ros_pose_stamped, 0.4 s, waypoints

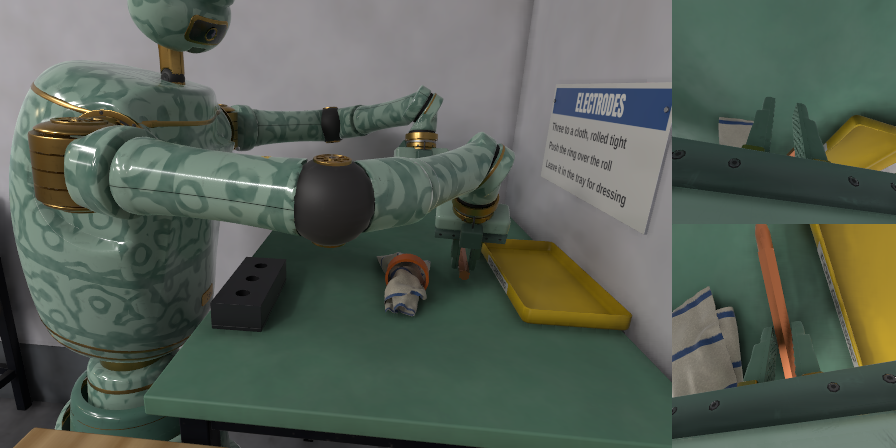R 632 -13 894, 7 44 -90, 99 -16 0, 18. L 573 189 942, 2 -24 -97, 100 7 0, 20. Base. Camera 446 -752 1184, -5 95 -30, 100 6 3
right_pose: {position: {x: 0.6323, y: -0.0129, z: 0.8944}, orientation: {x: -0.741, y: -0.632, z: -0.173, w: 0.148}}
right_gripper: {position: 0.0179}
left_pose: {position: {x: 0.5731, y: 0.1889, z: 0.9421}, orientation: {x: 0.677, y: 0.726, z: -0.083, w: 0.089}}
left_gripper: {position: 0.0205}
base: {forward: 0.0000, left: 0.0000, turn_left: 0.000}

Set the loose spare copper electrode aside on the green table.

right_pose: {position: {x: 0.6172, y: -0.1339, z: 0.8990}, orientation: {x: -0.733, y: -0.640, z: -0.174, w: 0.152}}
right_gripper: {position: 0.0004}
left_pose: {position: {x: 0.5725, y: 0.1864, z: 0.9425}, orientation: {x: 0.677, y: 0.726, z: -0.081, w: 0.089}}
base: {forward: 0.0001, left: 0.0000, turn_left: 0.000}
